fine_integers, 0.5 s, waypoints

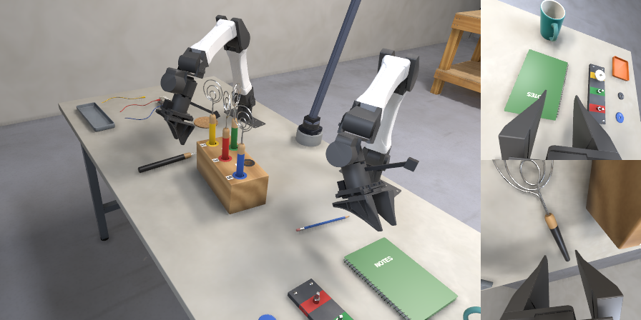R 470 -189 85, 44 -2 -90, 21 98 8, 50. L 408 498 151, 22 62 -75, 98 -16 15, 50. Camera 1074 694 676, -60 -60 -53, -73 69 5
47030,-18919,8473,3047,26707,458,4989,40755,49782,15116,-19790,-17729,-8741,4978

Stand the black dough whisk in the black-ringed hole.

48332,-19463,5707,1606,26226,-957,4988,40924,52651,14878,-19459,-18211,-8659,4979
